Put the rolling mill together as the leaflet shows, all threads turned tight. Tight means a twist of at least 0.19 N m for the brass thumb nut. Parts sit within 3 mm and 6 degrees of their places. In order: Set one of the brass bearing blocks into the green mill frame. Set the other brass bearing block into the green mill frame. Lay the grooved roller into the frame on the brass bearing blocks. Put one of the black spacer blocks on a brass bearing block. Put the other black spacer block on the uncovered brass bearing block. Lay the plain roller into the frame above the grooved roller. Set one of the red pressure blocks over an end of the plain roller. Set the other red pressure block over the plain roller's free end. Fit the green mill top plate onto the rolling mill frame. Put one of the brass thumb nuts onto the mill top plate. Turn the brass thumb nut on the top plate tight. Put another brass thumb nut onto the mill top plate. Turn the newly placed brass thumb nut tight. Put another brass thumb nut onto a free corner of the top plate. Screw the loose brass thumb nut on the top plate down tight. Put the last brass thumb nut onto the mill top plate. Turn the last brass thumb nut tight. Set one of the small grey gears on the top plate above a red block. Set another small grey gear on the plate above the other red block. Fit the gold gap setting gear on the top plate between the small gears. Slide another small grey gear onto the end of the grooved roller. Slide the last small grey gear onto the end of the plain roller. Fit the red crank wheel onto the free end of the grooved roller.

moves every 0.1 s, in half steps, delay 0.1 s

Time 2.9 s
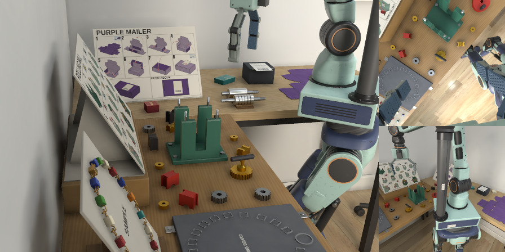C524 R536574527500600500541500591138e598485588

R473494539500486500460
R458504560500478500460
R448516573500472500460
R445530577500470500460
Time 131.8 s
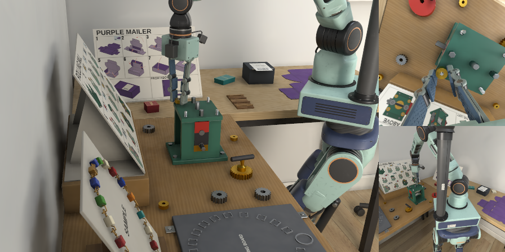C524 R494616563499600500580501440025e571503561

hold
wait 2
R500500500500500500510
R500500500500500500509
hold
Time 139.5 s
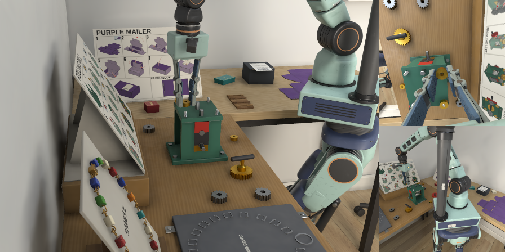C524 R499608536500600500409500458024e566500579

hold
R499500498500500500500
hold
R500502500
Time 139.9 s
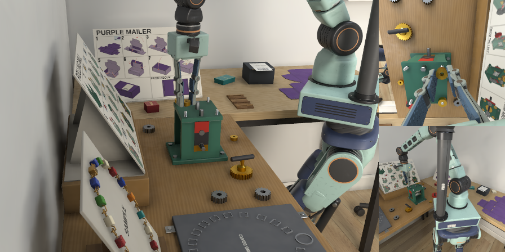C524 R500608537500600500411500455024e566500581

R500508500
R498516501
R498520501498500501500
R500518500
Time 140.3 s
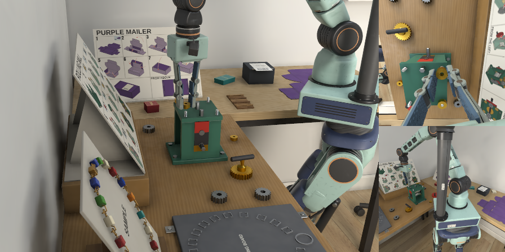C524 R499611537500600500411500455024e566500580

R502514499
R500512500
R500508500
hold
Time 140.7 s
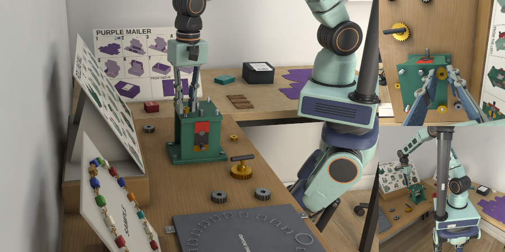C524 R499614537500600499411499455024e565501580

hold
R500508500
R500514500500508500500
R500512500500542500500
R500504500500580500500
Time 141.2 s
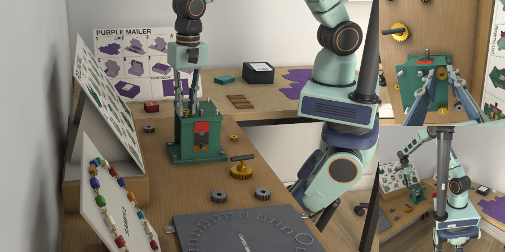C524 R500616537500600500410500457024e564502580

R499504498500600500500
R499504498498608501500
R499504498498610501500
R499504498500610500500
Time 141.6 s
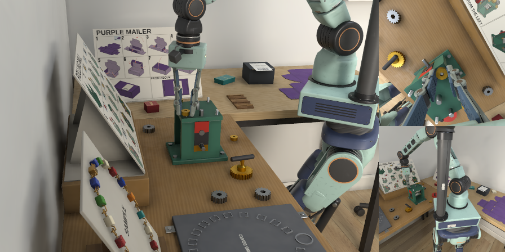C524 R500616537499600500403499524024e566501576

R499504498500610500500
R499504498498610501500
R499504498498608501500e513502469
R499504498498610501500
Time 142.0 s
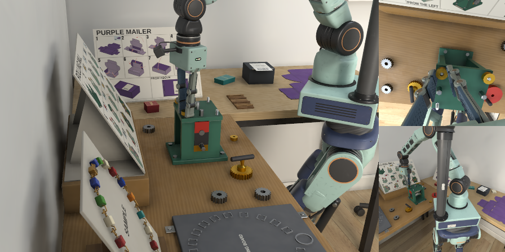C524 R500616537499600500452499588024e568501571

R499504498500610500500
R499504498497608499500
R499504498498610501500
R499504498500610500500
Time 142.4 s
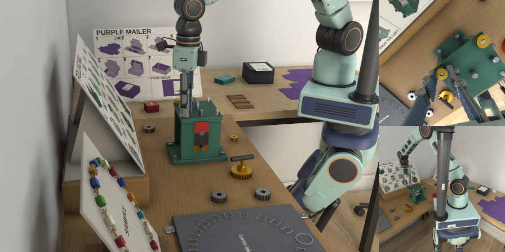C524 R499616538499600501531500595024e571501565

R499504498500610500500
R499504498498610501500
R499504498498612501500
R499504498500608500500
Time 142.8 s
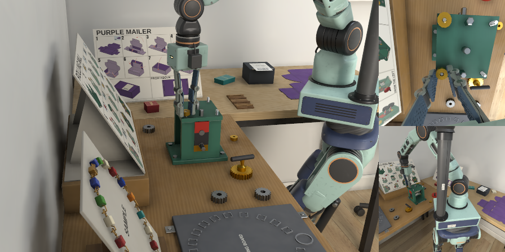C524 R499616538500600501591500541024e573502559

R499504498500604500500e511512468
R499504498500596500500
R499504498500558500500
hold
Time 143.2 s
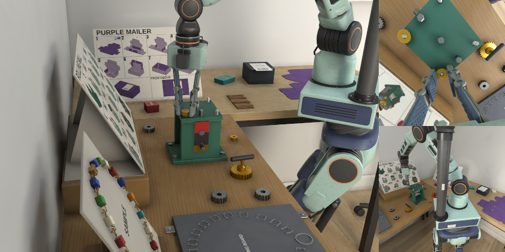C524 R499616538500600501594500466024e575504553

R499504498500504500500
hold
hold
R499504498500500500510
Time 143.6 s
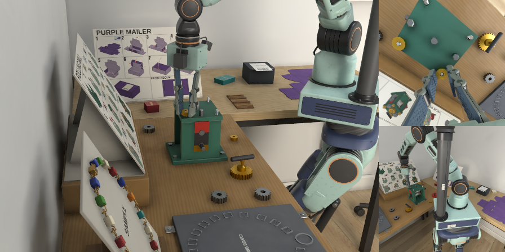C524 R499616538500600501590500457024e576504552

hold
hold
hold
R500500500498494501500
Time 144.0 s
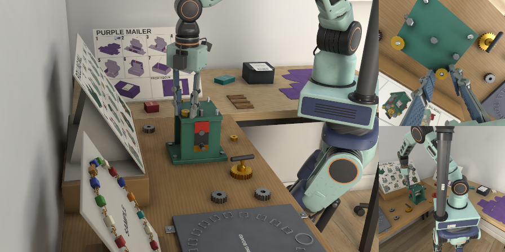C524 R499616537500600501590500457034e575505552

R500500500500460500500
R500500500500424500500
R500500500500404500500
R501500502500396500500
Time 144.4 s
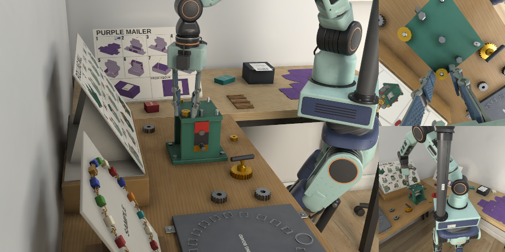C524 R499616537500600501599500485034e575504555

R500498500500394500500
R500498500500394500500
R500500500501392502500
R500500500501392502500
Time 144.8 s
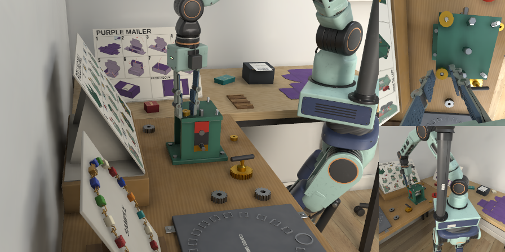C524 R499616537500600500579500561034e572502561

R500498500500392500500
R498500501502390499500
R498500501502392499500e490498517
R500500500500394500500
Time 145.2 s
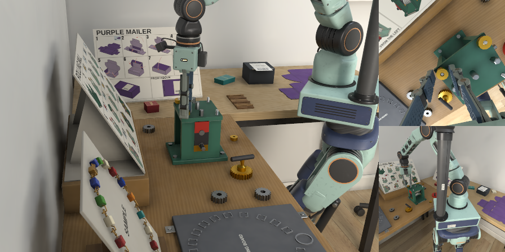C524 R499616537499600501508500600034e570501567

R502500499500392500500
R501500502500390500500
R500500500500390500500
R500500500500394500500
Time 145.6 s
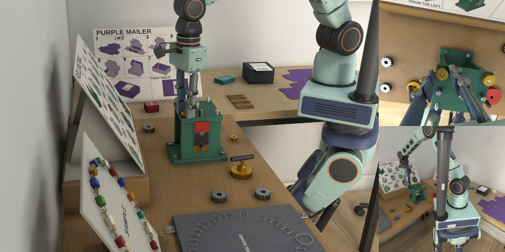C524 R499616537499600500432499574034e568501572

R500500500502392499500
R500500500502394499500
R500500500500392500500
R500500500500390500500
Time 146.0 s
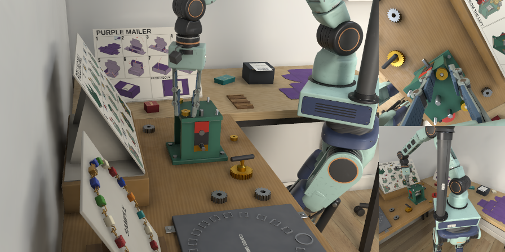C524 R499616537500600500400500502034e565501577

R500500500500392500500
R500500500500392500500e490506519
R500500500500394500500
R500500500500394500500
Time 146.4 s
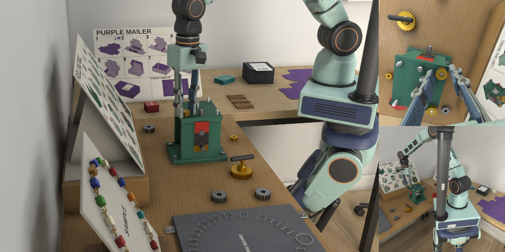C524 R499616537500600500432500427034e562502583

R498500501502396499500
R500500500502410499500
R502500499500446500500
R501500502
